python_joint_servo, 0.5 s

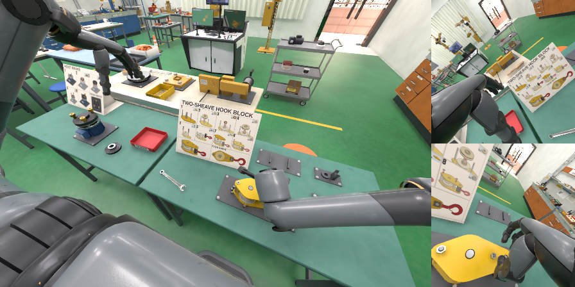R joints 86 49 -108 136 41 -89 139, 432 -53 914, 0 1 -100, 91 -41 0, 15, tips 17 24 108, 26 68 109, 6 43 75, -13 40 67. L joints -16 80 59 124 91 -97 22, 404 451 1246, 0 0 -100, -100 0 0, 96, tips 17 13 122, 29 -106 123, 6 -107 125, -18 -107 121. Torso joints 679. Base. Camera 123 32 1434, 63 27 -73, 40 -92 0
right.servo_j([1.496, 0.852, -1.879, 2.375, 0.716, -1.558, 2.429])
right.gripper.move(0.015)
right.move_thumb(0.017, 0.024, 0.108)
right.move_index(0.026, 0.068, 0.109)
right.move_middle(0.006, 0.043, 0.075)
right.move_ring(-0.013, 0.040, 0.067)
left.servo_j([-0.276, 1.391, 1.024, 2.162, 1.592, -1.698, 0.390])
left.gripper.move(0.096)
left.move_thumb(0.017, 0.013, 0.122)
left.move_index(0.029, -0.106, 0.123)
left.move_middle(0.006, -0.107, 0.125)
left.move_ring(-0.018, -0.107, 0.121)
torso.move(0.679)
base.move(0.000, 0.000, 0.000)

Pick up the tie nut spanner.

right.servo_j([1.493, 0.841, -1.893, 2.365, 0.706, -1.553, 2.437])
right.move_middle(0.006, 0.043, 0.074)
left.servo_j([-0.293, 1.380, 1.027, 2.172, 1.585, -1.687, 0.386])
torso.move(0.692)
